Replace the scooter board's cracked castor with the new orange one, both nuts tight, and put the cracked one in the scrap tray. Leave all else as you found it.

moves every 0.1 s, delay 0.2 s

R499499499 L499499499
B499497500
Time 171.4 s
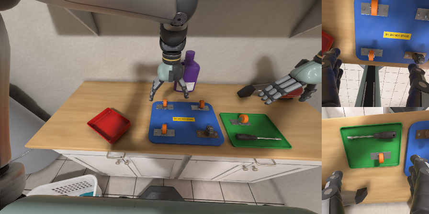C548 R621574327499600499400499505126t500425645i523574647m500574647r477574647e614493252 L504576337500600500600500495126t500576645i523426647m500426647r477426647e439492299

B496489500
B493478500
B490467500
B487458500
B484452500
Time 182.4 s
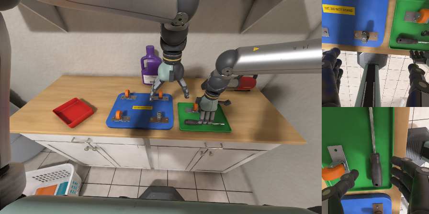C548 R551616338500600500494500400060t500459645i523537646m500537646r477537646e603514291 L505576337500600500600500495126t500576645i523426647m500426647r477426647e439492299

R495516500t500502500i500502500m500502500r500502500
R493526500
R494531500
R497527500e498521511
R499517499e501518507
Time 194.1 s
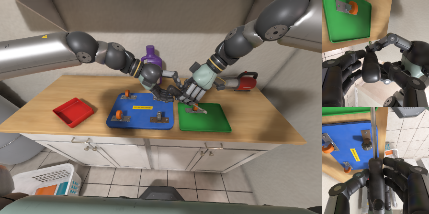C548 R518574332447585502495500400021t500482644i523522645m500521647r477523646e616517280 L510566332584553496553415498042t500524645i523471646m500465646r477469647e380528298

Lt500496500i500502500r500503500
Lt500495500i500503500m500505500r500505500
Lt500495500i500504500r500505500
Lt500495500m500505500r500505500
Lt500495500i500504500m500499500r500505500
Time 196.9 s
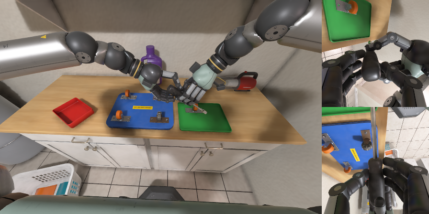C548 R518574332447585502495500400021t500482645i523522645m500520646r477522646e616517280 L510566331584553496553415498039t500521645i523472647m500465647r477471647e380528298

Li500503500m500503500r500503500
Lm500503500
Li500502500m500503500
L498499500m500503500r500501500
L497497502m500503500
L497497502t500497500i500502500m500503500r500503500
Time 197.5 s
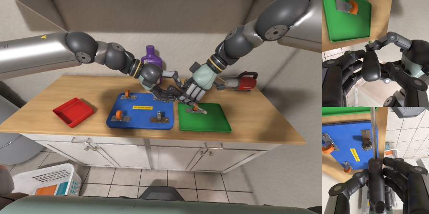C548 R518574332447585502495500400021t500482645i523522645m500520646r477522646e616517280 L510566331584553496553416498042t500528645i523473646m500468647r477473647e380528298

Lt500495500i500504500m500505500r500505500
Li500504500m500505500r500505500
Lt500495500i500504500m500500499r500505500
Lt500495500i500504500m500499500r500505500
Li500504500r500505500
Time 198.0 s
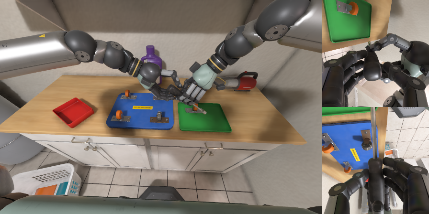C548 R518574332447585502495500400021t500482645i523522645m500520646r477522646e616517280 L509565332584554496553416498035t500524645i523477646m500471647r477478647e380528298

Lt500495500i500504500r500505500
Lt500496500i500504500r500505500
Lt500496500i500504500r500505500
Lt500496500i500504500r500505500
Lt500496500i500504500r500505500
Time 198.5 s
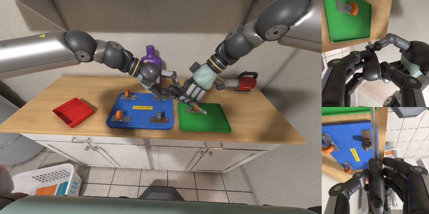C548 R518574332447585502495500400021t500482645i523522645m500520646r477522646e616517280 L509565332584553496553416498030t500517645i523482646m500470647r477485647e380528298

Lt500501500i500505500r500506500
Lt500501500i500505500r500506500
Li500505500r500507499
Li500506500r500506499
Li500506500
Li500507500
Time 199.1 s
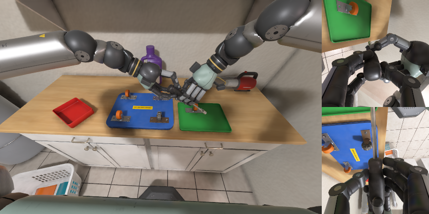C548 R518574332447585502495500400021t500482645i523522645m500520646r477522646e616517280 L509565332584554496554416498029t500517645i523487647m500470647r477491647e380528298

Lt500496499i500504498m500502499r500503499
Lt500488495i500507496m500507498r500506497
Lt500480491i500511494m500511497r500510495
Lt500479490i500512495m500512498r500510495
Li500511495m500514497r500506497
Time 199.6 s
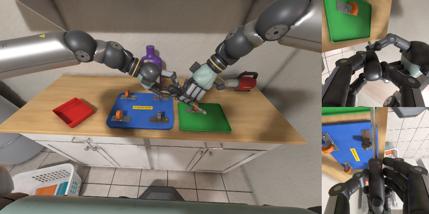C548 R518574332447585502495500400021t500482645i523522645m500520646r477522646e616517280 L509565332584554496553416498027t500516645i523491647m500471646r477496646e380528298

Lm500516496r500501500
Li500508497m500518496r500503500
Lr500503499
Rt500510497i500497500m500492498r500494499
Rt500499500i500499500m500499500r500499500
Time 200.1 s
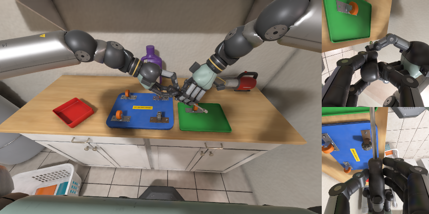C548 R518574332447585502495500400021t500482645i523522645m500520646r477523646e616516280 L509565332584554496554416498024t500511643i523495645m500470647r477505643e380528298

Ri500501500m500501500r500501500
hold
Rt500500499i500502500m500501500r500501500
Rt500499500 Li500506498m500519495
Rt500495499i500505500m500505499r500505499
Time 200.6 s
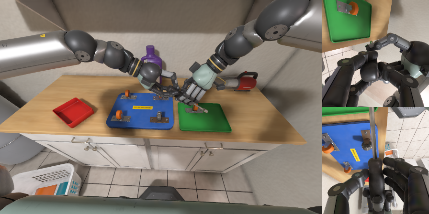C548 R518574332447585502495500400025t500480645i523523645m500522647r477525647e616516280 L509565332584554496554416498024t500511643i523496645m500469647r477506642e380528298

Rt500487500i500510501m500509499r500509499
Rt500485500i500513501m500511500r500511500
Rt500487500i500512501m500509500r500509500
Rr500505500
Rt500496500i500503500m500503500r500501500
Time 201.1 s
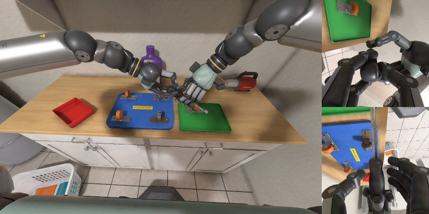C548 R518574332447585502495500400045t500468645i523534646m500532646r477534646e616516280 L509565332584554496554416498024t500511643i523496646m500469647r477506642e380528298

Ri500500501r500499500
Ri500498500
hold
Ri500497500
hold
Lt500484492i500505497m500520494
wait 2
R499499498
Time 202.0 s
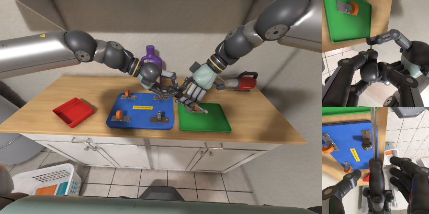C548 R518574332447585502495500400055t500463645i523536646m500535646r477536646e616516280 L509565332584554496554416498024t500511643i523496646m500469647r477506642e380528298

hold
hold
hold
R504493499 Li500504499
R509486498
R517478498
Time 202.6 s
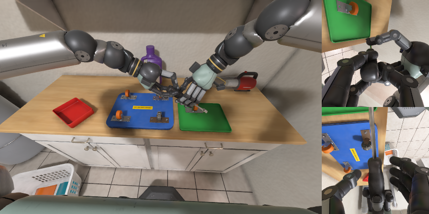C548 R518574332447585502495500400055t500463645i523536646m500535646r477536646e616516280 L509565332584554496554416498024t500511643i523496645m500469646r477506642e380528298

R523474499500500499500 L501497498500500501500
R531480503500500496500e502488488 L506488499500499508500
R537491506500500493500e499487490 L511479500502501516500
R544502509500500491500e496488494 L511477502508507520500
R547510511499500488500e493487497 L507481503513514521500
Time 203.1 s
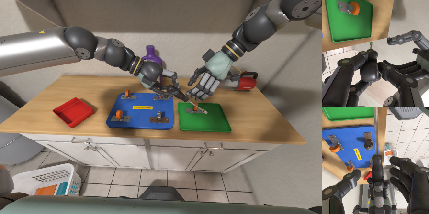C548 R529564333449586502495500400055t500463645i523536646m500535646r477536646e619513274 L510564332582558496558418498024t500511643i523495646m500469646r477506642e383524298

R544514511499500487500e489482498 L503484503514518521500
R537518510500500487500e488484500 L501488503514519521500
R524527506500501487500 L501491503512520520500
R512538502500501487500 L503494503511521521500
R504546501500500486500 L504497504509522521500t500485493m500521494
